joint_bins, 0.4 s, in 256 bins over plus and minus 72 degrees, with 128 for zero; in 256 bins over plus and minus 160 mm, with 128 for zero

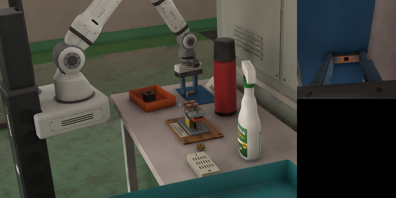R joints 7 38 112 -1 30 -93, 548 -64 818, -1 -1 -100, -100 7 1, 44. Torso joints 481. Camera -471 -1783 1553, 40 84 -36, 89 -46 -8

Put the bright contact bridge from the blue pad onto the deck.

128 126 128 128 130 128 80 128
